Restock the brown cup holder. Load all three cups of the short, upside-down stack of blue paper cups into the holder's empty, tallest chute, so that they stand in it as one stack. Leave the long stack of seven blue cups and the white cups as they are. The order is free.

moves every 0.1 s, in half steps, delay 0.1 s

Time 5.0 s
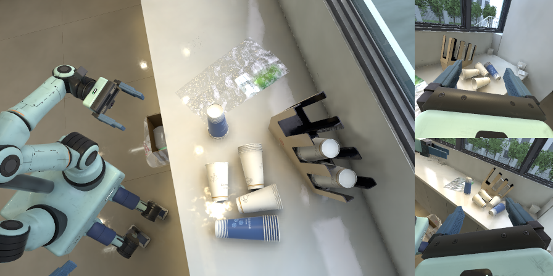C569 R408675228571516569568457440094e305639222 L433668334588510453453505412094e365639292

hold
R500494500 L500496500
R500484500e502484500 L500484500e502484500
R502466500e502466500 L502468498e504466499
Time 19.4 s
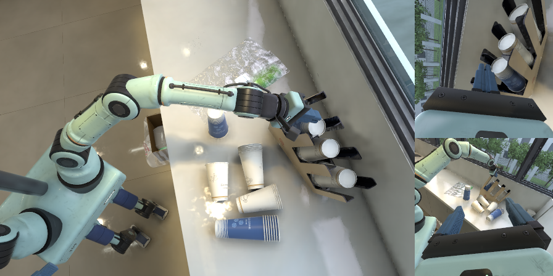C569 R408655228571515569568457440094e306619223 L561678327582556510445582487002e439645330

L526538493560514506500
L526552501549510508500e534544474
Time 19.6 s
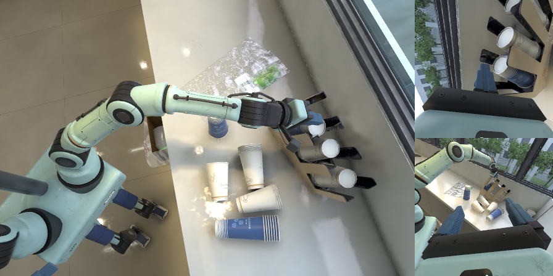C569 R408655228571515569568457440094e306619223 L563681326582555516444583505000e441647327

L523556509537506510500
L518550510525504509500
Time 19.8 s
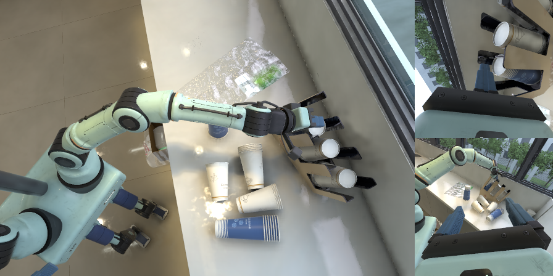C569 R408655228571515569568457440094e306619222 L565686327581555521441579516000e444651325

L511532508
L504516503505500503500
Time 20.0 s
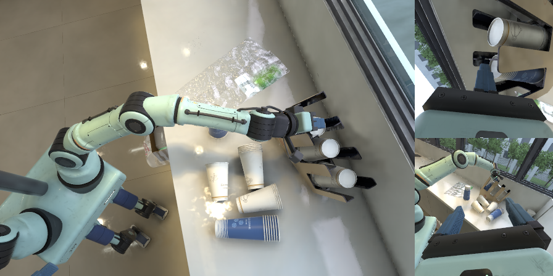C569 R408655228571515569568457440094e306619222 L567689328580556523440577521000e446654324

hold
hold
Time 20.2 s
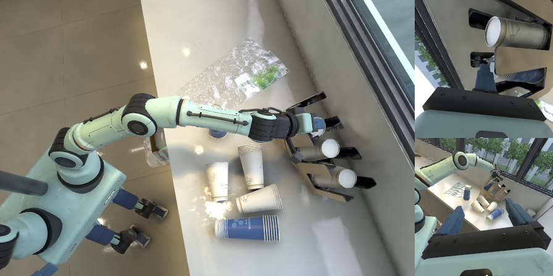C569 R408655228571515569568457440094e306619222 L567689328579556524439577521000e446654324

hold
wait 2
L497510504
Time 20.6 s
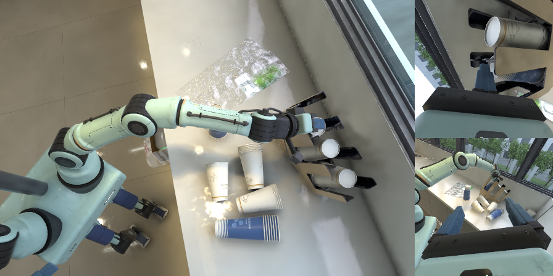C569 R408655228571515569568457440094e306619222 L567690328579556524439577521000e446654324

L496518507
L496522511502498500500
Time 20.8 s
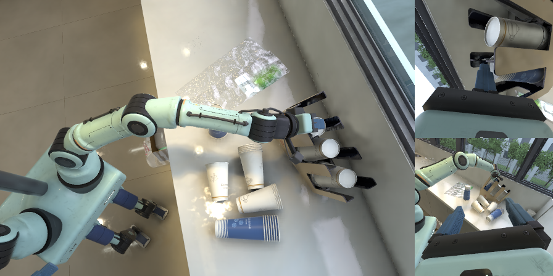C569 R408655228571515569568457440094e306619222 L566690328579556524439577521000e446654324

L495518513502496498500
L494510511
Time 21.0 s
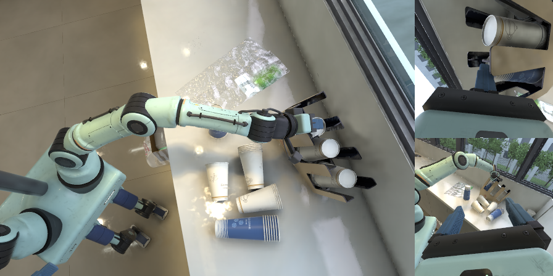C569 R408655228571515569568457440094e306619222 L566692329579556525439577521000e446654324

L494504511500494498500
L494498509500494498500
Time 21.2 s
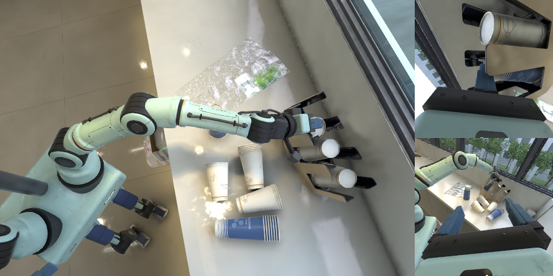C569 R408655228571515569568457440094e306619222 L566693330579555526440577521000e445653324

L494498509500492498500
L494498507500492498500
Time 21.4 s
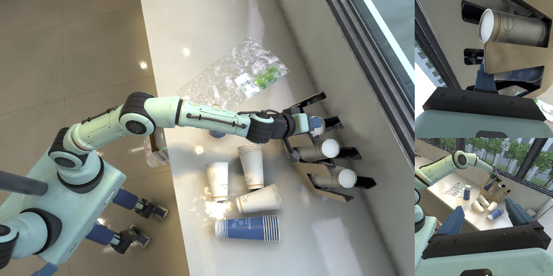C569 R408655228571515569568457440094e306619222 L565693331579555528440577520000e445652324

L496500507503492496500
L496500507503492496500
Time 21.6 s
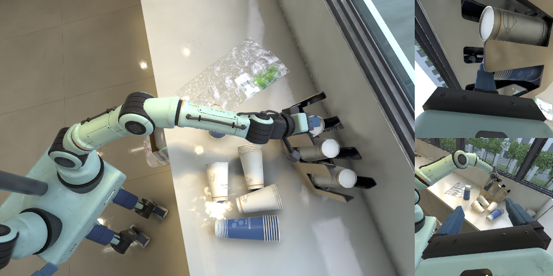C569 R408655228571515569568457440094e306619222 L565693331579554529440578518000e445652323

L496500507501492496500
L494500507500492498500
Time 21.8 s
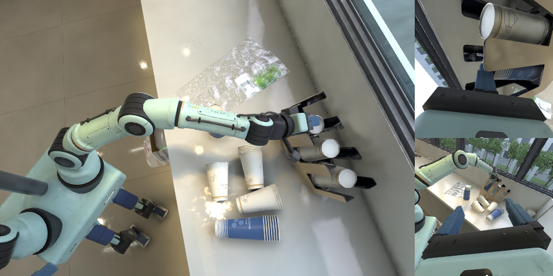C569 R408655228571515569568457440094e306619222 L564693332579553532440578518000e445652323

L494500507500492498500
L496498507502492498500
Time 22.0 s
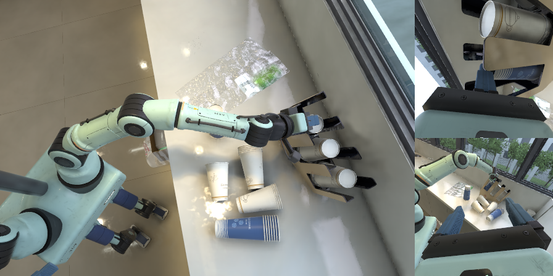C569 R408655228571515569568457440094e306619222 L564693332578553533440579516000e444651322

L496500507502492498500
L496500507500492498500
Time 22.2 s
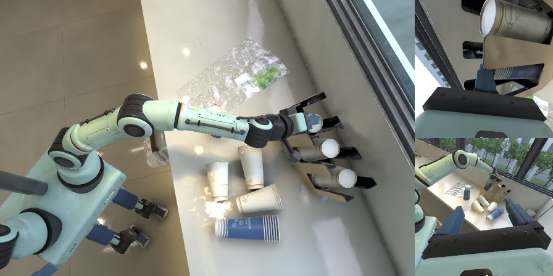C569 R408655228571515569568457440094e306619222 L564692333578552536440579516000e444651322

L494498507500492498500
L494498509501492496500
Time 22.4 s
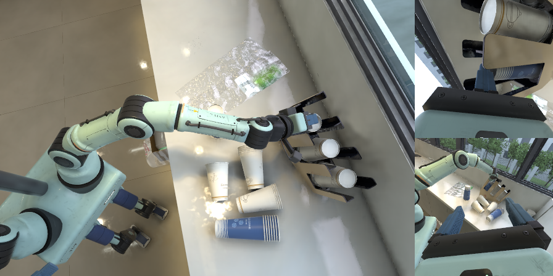C569 R408655228571515569568457440094e306619222 L563693334577551537440579514000e444651321

L494498507503492496500
L496498507
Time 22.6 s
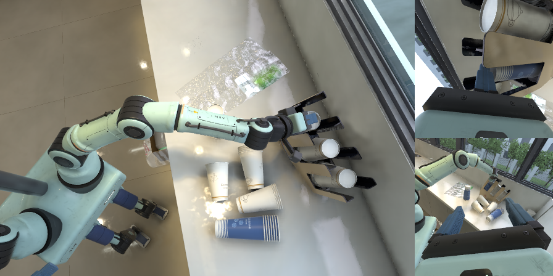C569 R408655228571515569568457440094e306619222 L563692334577551539441580513000e444651321

L497494504500494498500
L495480493
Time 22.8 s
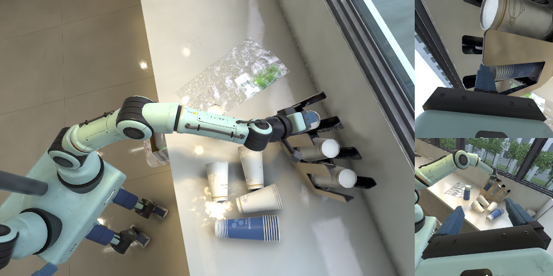C569 R408655228571515569568457440094e306619222 L562692335576550541441580513000e444651320

L493464482498500500500
L489450473496504501500
